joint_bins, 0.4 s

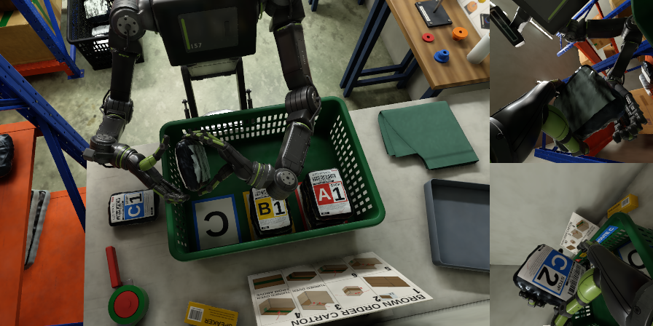R joints 17 24 5 111 90 -62 75, 491 -142 352, 0 96 27, 90 12 -42, 96, tips 15 -31 110, 21 126 109, 4 128 110, -12 128 107, -30 121 88. L joints 60 5 -41 56 145 -83 -153, 512 -103 388, 16 -98 10, 92 11 -38, 96, tips 15 17 119, 22 -118 116, 5 -115 120, -12 -114 118, -28 -111 98. Torso joints 457. Base. Camera 835 -33 1087, -40 7 -91, 19 98 -1

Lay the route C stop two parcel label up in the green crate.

139 125 113 134 111 132 146 255 128 123 125 128 131 127 128 129 128 128 128 128 128 128 128 128 128 128 128 128 128 128 255 128 128 128 128 128 128 128 128 128 128 128 128 128 128 128 128 128 128 128
